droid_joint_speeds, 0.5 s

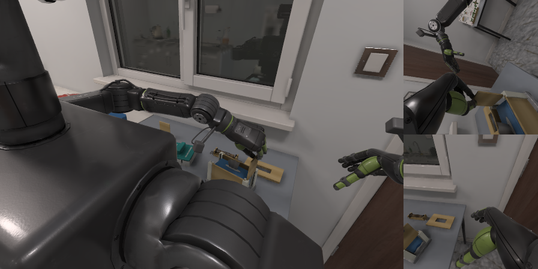R joints -6 65 31 105 87 -72 28, 437 -427 204, 13 56 -82, 98 -22 1, 96, tips 15 -12 123, 21 106 124, 4 106 125, -13 107 122, -28 104 102. L joints 83 7 -86 98 57 -42 -7, 439 -205 179, 50 -25 -83, 18 97 -18, 0, tips 15 -39 124, 16 -55 125, 6 -44 70, -10 -41 63, -21 -40 56. Torso joints 352. Base. Camera -67 -248 541, 78 35 -52, 43 -90 3

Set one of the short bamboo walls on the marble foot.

[0.00, 0.00, 0.00, 0.00, 0.00, 0.00, 0.00, 0.00, 0.000, 0.000, 0.000, 0.000, 0.000, 0.000, 0.000, 0.000, 0.000, 0.000, 0.000, 0.000, 0.000, 0.000, 0.000, -0.23, 0.02, -0.11, -0.09, -0.12, 0.20, -0.11, 1.00, 0.000, 0.000, 0.000, 0.000, 0.000, 0.000, 0.000, 0.000, 0.000, 0.000, 0.000, 0.000, 0.000, 0.000, 0.000, 0.000, 0.000, 0.000, 0.000]
